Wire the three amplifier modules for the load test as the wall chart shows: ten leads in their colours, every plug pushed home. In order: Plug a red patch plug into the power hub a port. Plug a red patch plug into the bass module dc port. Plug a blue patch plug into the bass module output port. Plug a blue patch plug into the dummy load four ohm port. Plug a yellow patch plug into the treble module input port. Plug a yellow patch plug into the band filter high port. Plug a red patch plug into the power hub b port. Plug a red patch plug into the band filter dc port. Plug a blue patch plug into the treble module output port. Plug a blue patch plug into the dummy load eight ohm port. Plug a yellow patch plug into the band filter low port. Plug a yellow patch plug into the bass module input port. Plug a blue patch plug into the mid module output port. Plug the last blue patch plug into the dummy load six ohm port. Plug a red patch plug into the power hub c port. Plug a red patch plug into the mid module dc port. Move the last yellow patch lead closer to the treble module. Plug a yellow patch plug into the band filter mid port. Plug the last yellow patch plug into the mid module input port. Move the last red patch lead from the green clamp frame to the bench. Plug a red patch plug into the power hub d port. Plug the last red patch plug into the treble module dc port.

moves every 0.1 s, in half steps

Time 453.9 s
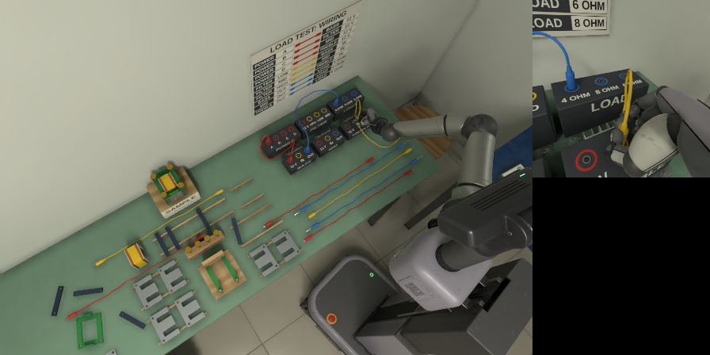C567 R590819451437574522532499595000t515531588i516546591m505537553r492535548e659739391

R504516492
R506516496t503515493i504484490
R506520498498500500500
R502522500
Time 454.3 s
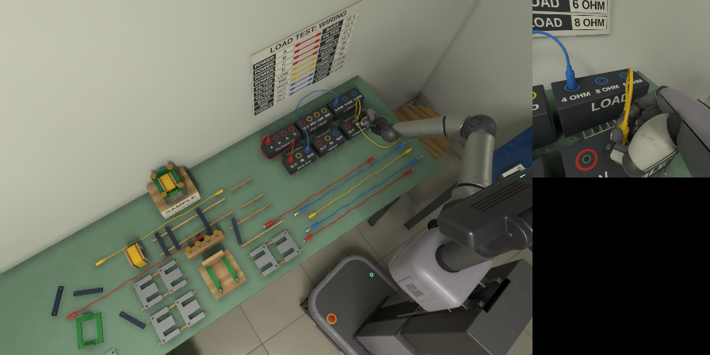C567 R590820451436574522532499595000t516531588i516545591m505537553r492536547e658739391

R498524498
R500524496
R502522494
hold
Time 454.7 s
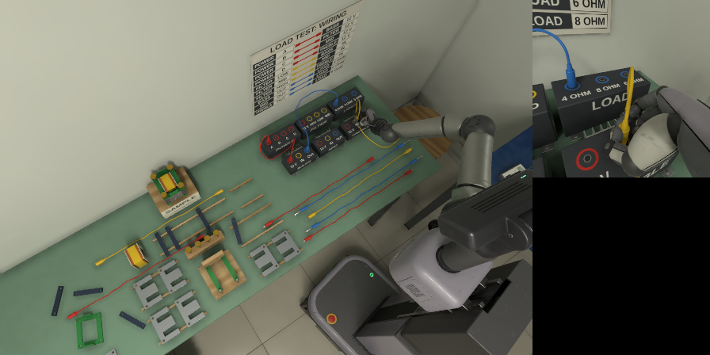C567 R589820451436574522532499595000t517531587i516545590m505537553r492536547e657740391

hold
R504506494t500512495i502488493
R504496494t500504499i501495498
R506492494t499497500i499502500
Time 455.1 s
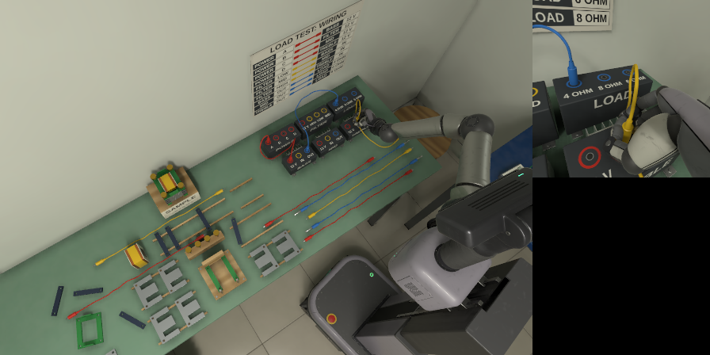C567 R589821451437574521531500595000t517534588i517543590m505537553r492536547e657739391

R508486494t499495501i499504501
R506488494t499494500i499505500
R508488494t500496501i500504499
R520480492t500499499
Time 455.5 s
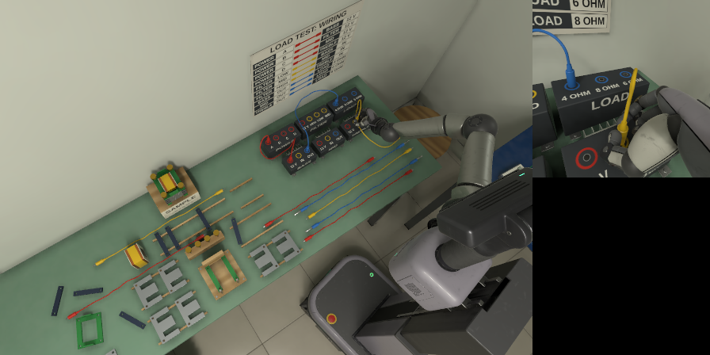C567 R590819450437575521532500595004t516527588i515550591m505537553r492536547e659739391

R530466488t500501499
R530444488
R524420490t500500501i500502500m500499502r500499502e574496463
R516394492t499498502i499503501m500500505r500499504e575500457
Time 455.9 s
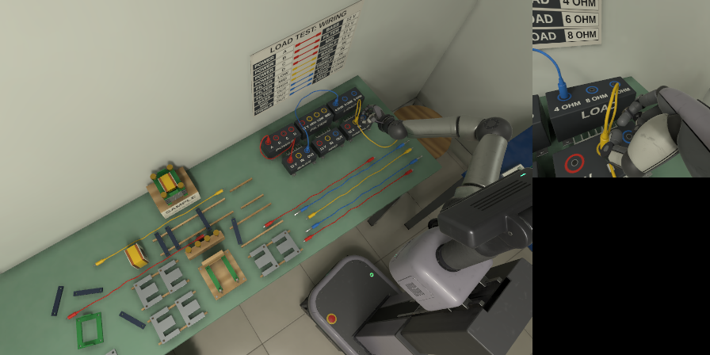C567 R594811449437574521532500595003t516528588i516551590m505537554r492535548e667737387

R512376494502500498500t499495502i499505501m500499506r500499504e577514451
R518380490504494488500t498496502m500500505r500499505e573534449
R528400484506486476500t499497501m500500504r500499504e567556449
R538436480508478464500m500500503r500499503e553568449
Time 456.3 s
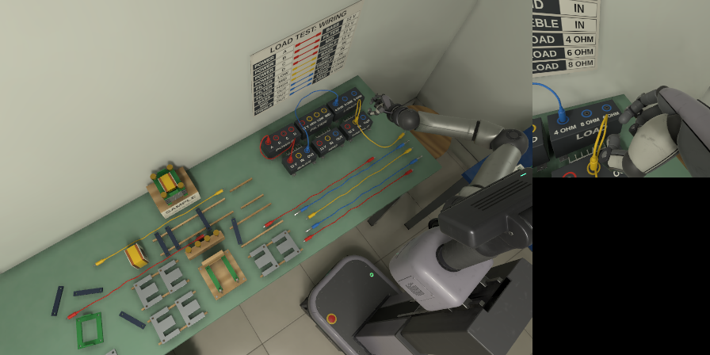C567 R598793448441578521529496596010t515524590i515555591m505537561r492534554e679741380

R544466479507474458500r500500502
R546490479509474456500
R546506479509474454500
R546512479511474454500
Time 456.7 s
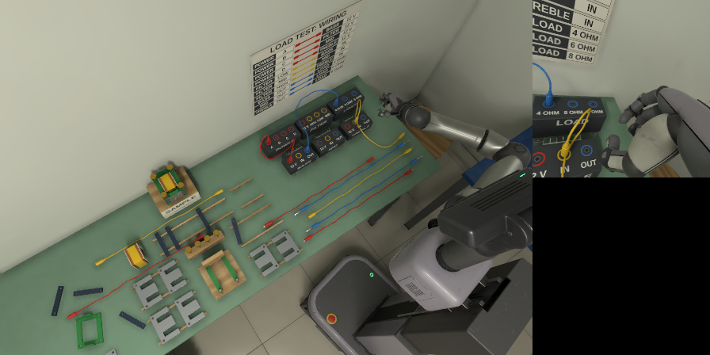C567 R605791445456588519516487598010t515524590i515555591m505536562r492534555e685750374

R546518479511474452500
R544520479511474454500
R542524481511474454500
R542528481509474454500
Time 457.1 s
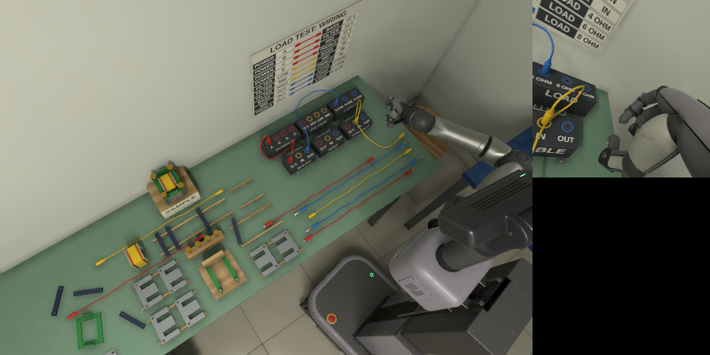C567 R614795442478596520495478597010t515524590i515555591m505536562r492534555e688755370

R540530481509476454500
R540532481511476454500
R538534482511476454500
R538534482511474454500
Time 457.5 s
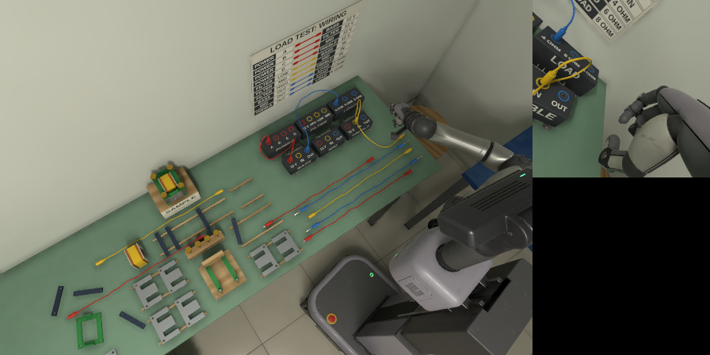C567 R621801440499597525477476594010t515524590i515555591m505536562r492534555e690756366

R536536482509474454500
R534538484509474454500
R532542484509476454500
R528544486511476454500
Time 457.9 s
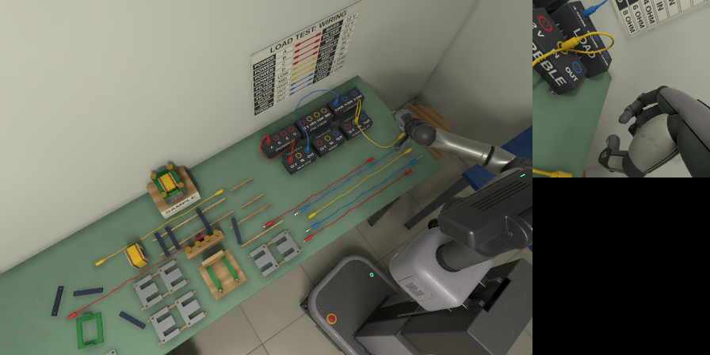C567 R626806438517594531460478589010t515524590i515555591m505536562r492534555e692756364

R526546484511476454500
R524546486511474454500
R522548486509474454500
R520552488509474454500
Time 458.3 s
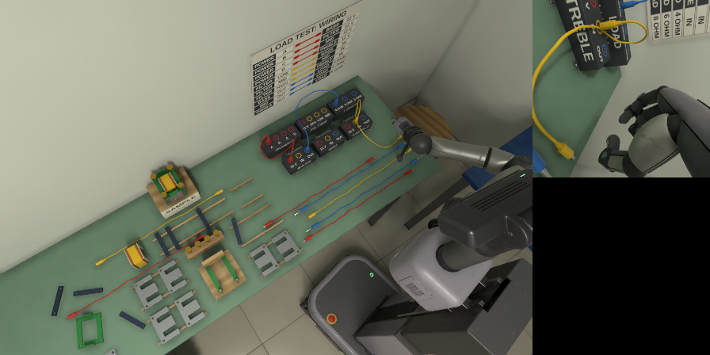C567 R632814436536584541442486580010t515524590i515555591m505536562r492534555e692755365

R518554488509476454500
R516550490509478458500
R512544492510480464500
R508530494506486476500
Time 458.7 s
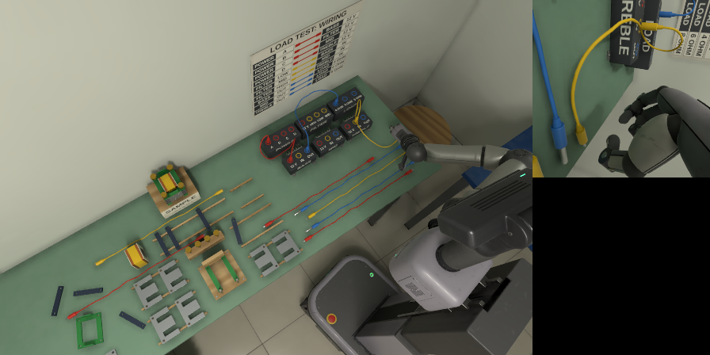C567 R635821435548572550431495572010t515524590i515555591m505536562r492534555e689752369

R504516496504492486500
hold
hold
hold
hold
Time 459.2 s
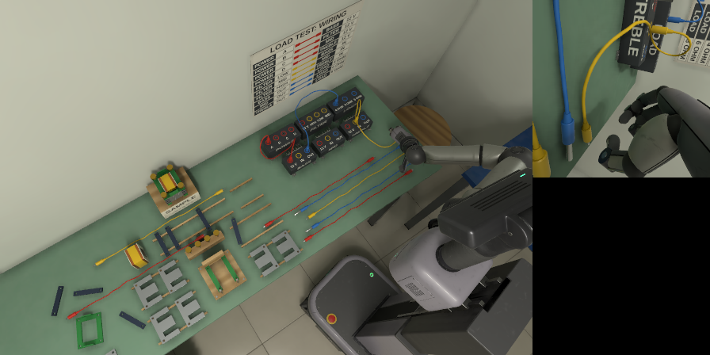C567 R635823435550569552429498571010t515524590i515555591m505536562r492534555e688751371

R492484502496506512500t500501500i500499500
R486466504494512524500t500504499i500496499m500500499r500500499e516518476
R480450508492520536500t500501500i500499500m500500501r500499500e522524468
R478442510491522542500t500499501i500501501r500500501
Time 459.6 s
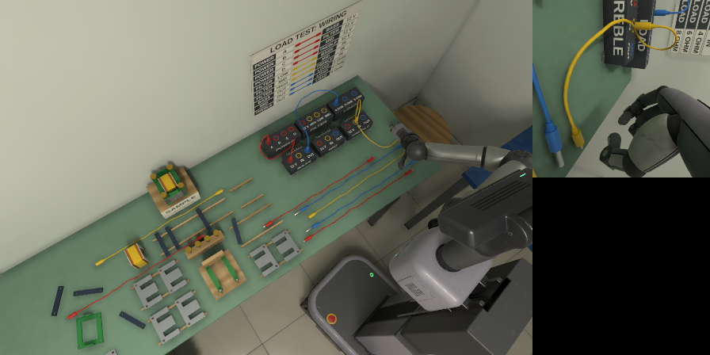C567 R633818435544577547435492576007t515525590i515554591m505536562r492534555e690752368

R478440510491524544500r500500501
R478438510491524544500
R478438510491526544500
R478438510489526546500
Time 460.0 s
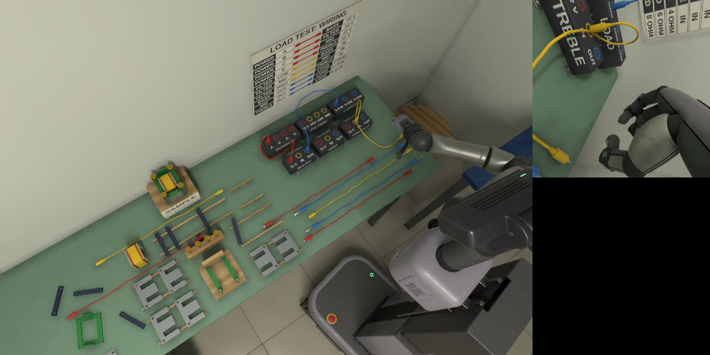C567 R630809437530588537449482584009t515524591i515555592m505536563r492534556e692755365

R476440510489524546500
R476442510489524546500
R476444510491524544500
R474450510491526544500
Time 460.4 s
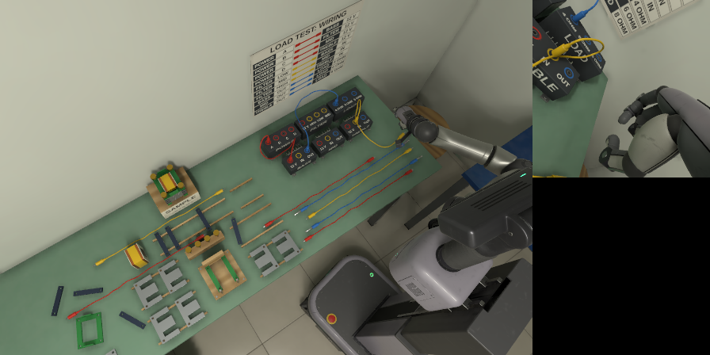C567 R626802438514595529463478590010t515524591i515555592m505536563r492534556e692757364

R472456512491526546500
R468462512489526546500
R464468514489524546500
R462474516491524546500e488500516
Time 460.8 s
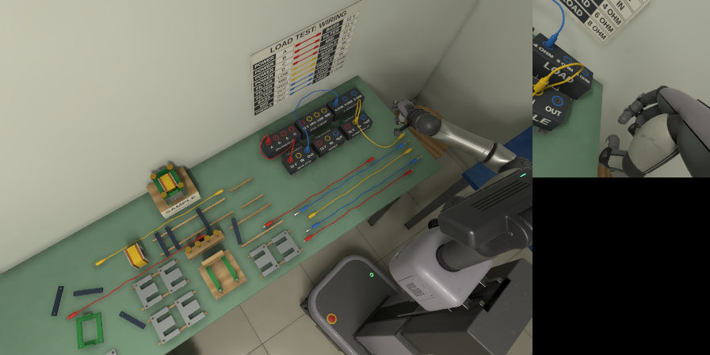C567 R620795440491597522484477596010t515524591i515555592m505536563r492534556e691757365

R460482517491524544500e486500518
R456486517491526544500e484496522
R454494517489526544500
R450500519489526546500
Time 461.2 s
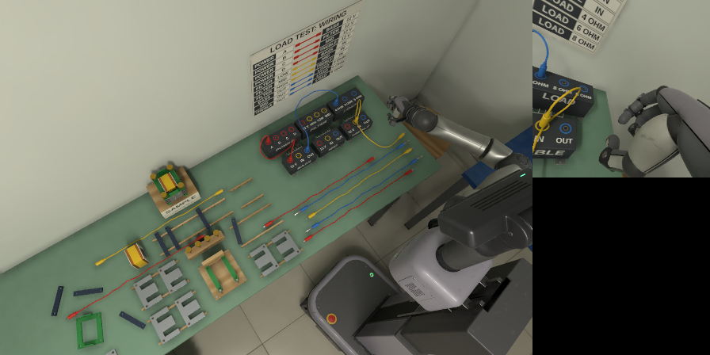C567 R613793443471594519503481598010t515524591i515555592m505536563r492534556e689757368

R448506519491524546500
R446510521491524546500
R444516521491524546500
R446526519491526544500
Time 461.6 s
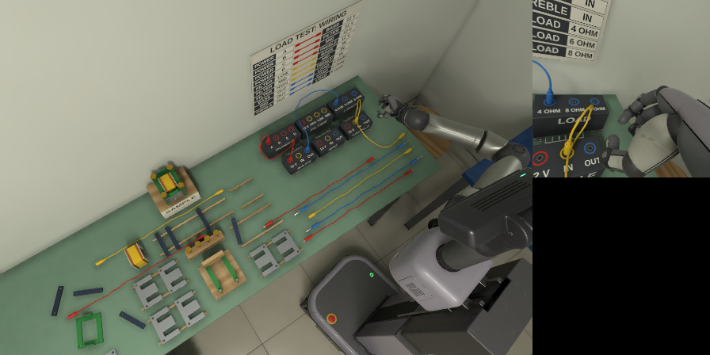C567 R604795446451585519519490598010t515524591i515555592m505536563r492534556e685751374

R452546519491524542500
R458568517491522538500
R468582510492514528500
R478588502
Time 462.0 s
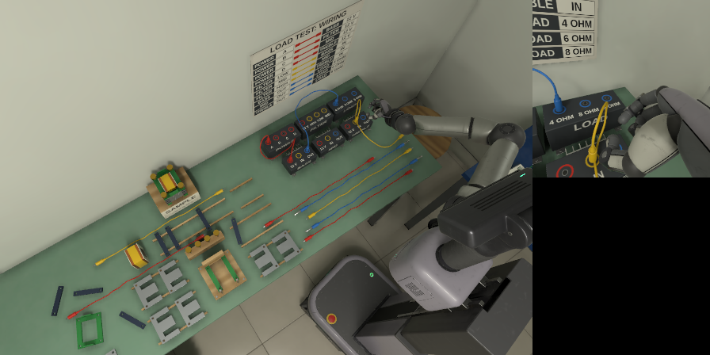C567 R597805449438576522531498595010t515524591i515555592m505536563r492534556e675737383

R486578496
R494562496
R498540496
hold
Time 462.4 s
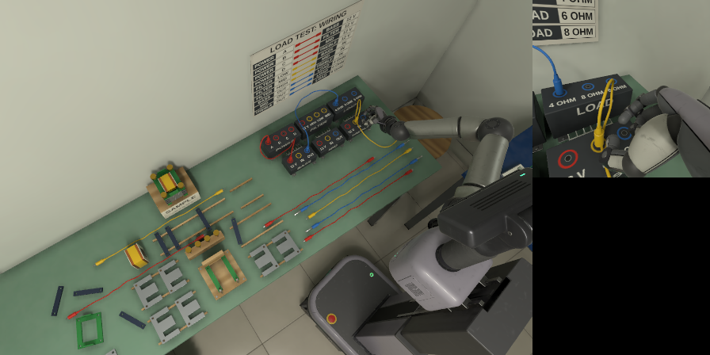C567 R596814449437574521532500595010t515524591i515555592m505536563r492534556e668737387

hold
hold
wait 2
R490508502
R482518506
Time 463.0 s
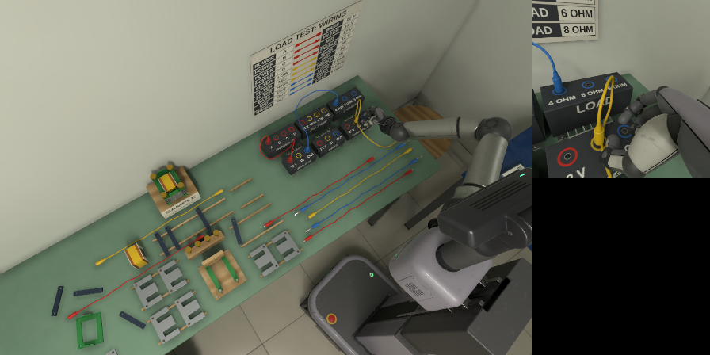C567 R596815449437574521532500595010t515524591i515555592m505536563r492534556e667737387

R474524508
R472526508
R474520506
R478514504
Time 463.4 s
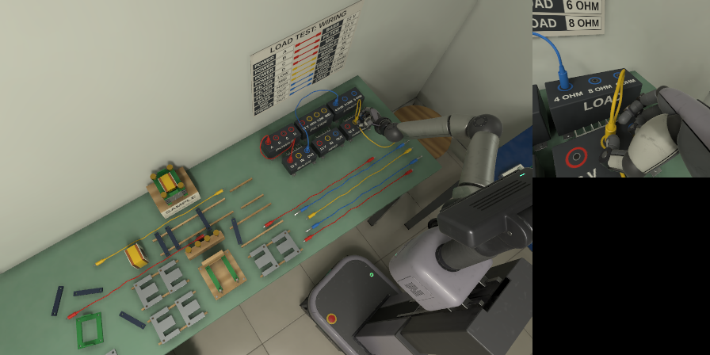C567 R592819450437574521532500595010t515524591i515555592m505536563r492534556e661738390

R484506502
hold
hold
Rt500505500i500495500
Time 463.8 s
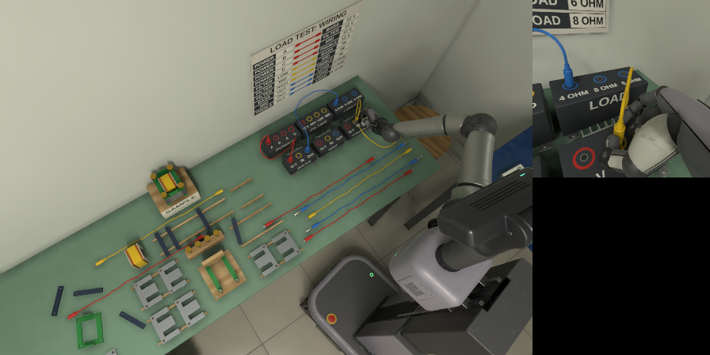C567 R590820451436574521532500595010t515524591i515555592m505536563r492534556e658738391

R500500498
Ri501494500
Rt500500499i501494500
Rt500497500i501496500
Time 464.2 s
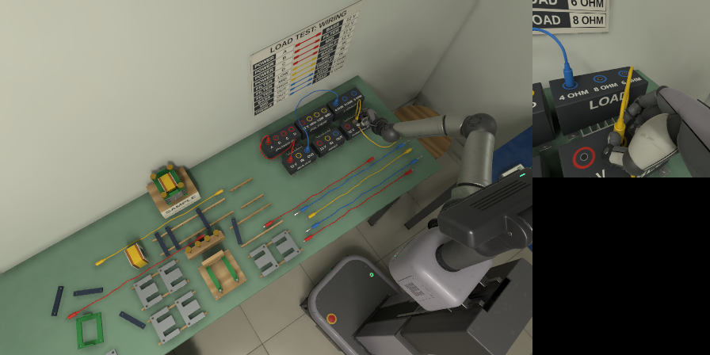C567 R590820451437574521532500595003t515528591i515549593m505536563r492534556e658738391

Rt500504497i501494496m500500499r500500499
Rt501512493i502489492m500500497r500500497
Rt502518490i503486489
Rt502516492m500500497r500500498
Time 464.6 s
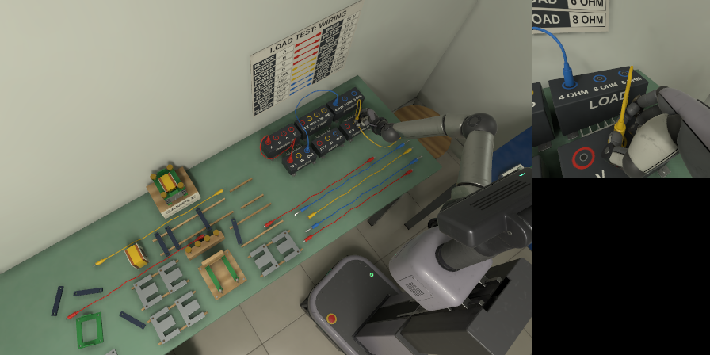C567 R590820451437574521532500595001t515528589i516547591m505536560r492534553e658738391

R500490498t503517491i503484489m500500497r500500498
R500486498r500500498
R500480498m500500497r500500498
R500476496i504483488r500500498
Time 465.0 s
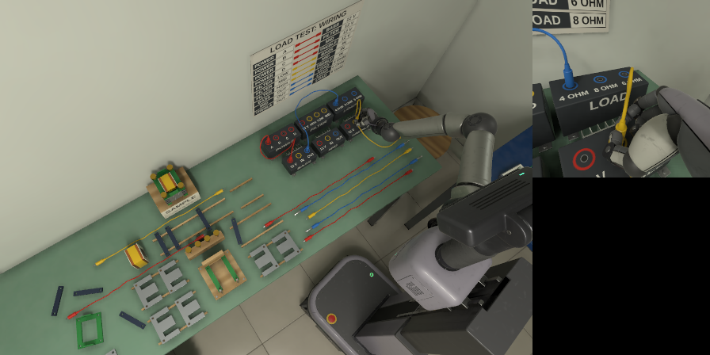C567 R590820451437575521531500595000t515529590i515547592m506536557r492534551e658738391

R502472496t503517490i504482487m500500497r500500498
R502472496
R502478496t502515493i503485490m500500498r500501498
R500482498t501510497i502489494m500501498
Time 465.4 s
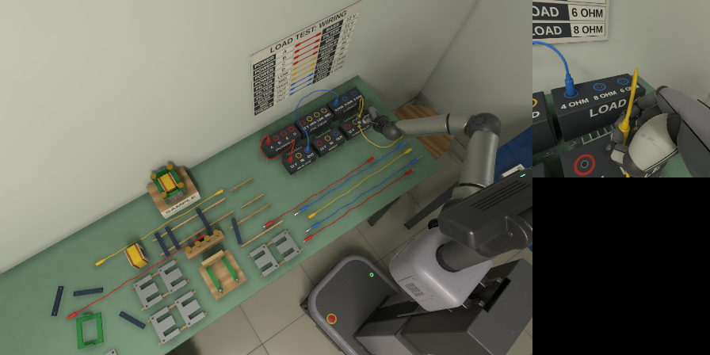C567 R590816450436574521532500595000t515531589i516545591m506536554r492534549e660736390

Rt501506499i501492496r500501498
Rm500501499r500501499
Rt502507497i502491494r500501499
hold
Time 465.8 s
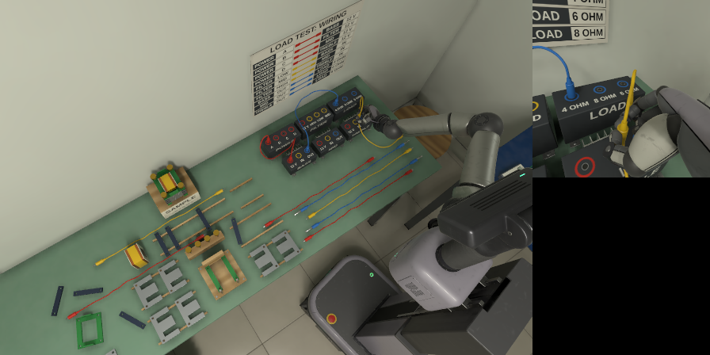C567 R590814450437574521532500595000t515530590i516546592m506538552r492536547e660735390

hold
R492502500504502496500
R486506500506502492500
R484510500
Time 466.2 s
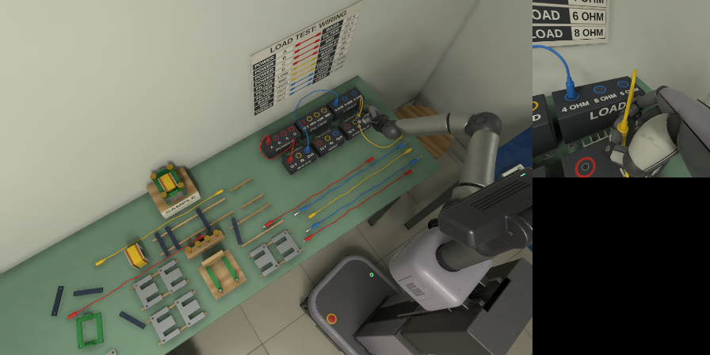C567 R590815451438575522532498595000t515530590i516546592m506538552r492536547e659735390

R490512500
R502510500502500498500
R514506504
R524502506
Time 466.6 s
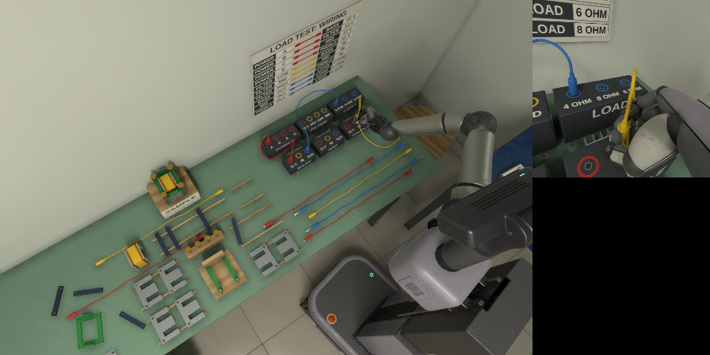C567 R589817451439576524532496595000t515530590i516546592m506538552r492536547e657736391

R528500506
R530498508
R530498508
R528498508
